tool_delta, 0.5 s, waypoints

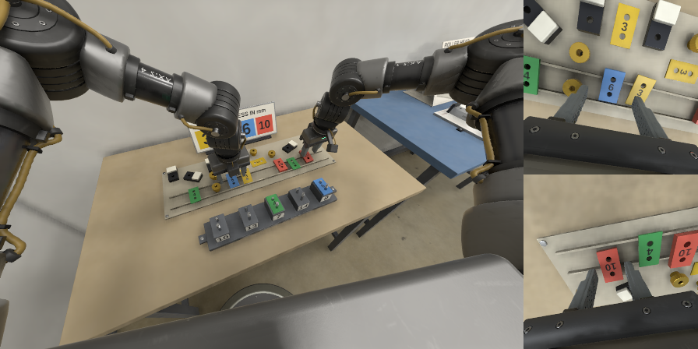R 182 461 495, -8 98 20, -91 1 -42, 42. L -101 461 373, -7 98 18, 92 -1 40, 68. Base. Head -10 50. Camera 1363, 0 77 64, 100 0 0

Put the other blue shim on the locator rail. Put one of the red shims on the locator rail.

R499501501501500500500 L500500500500500500474 B500500500 E499500
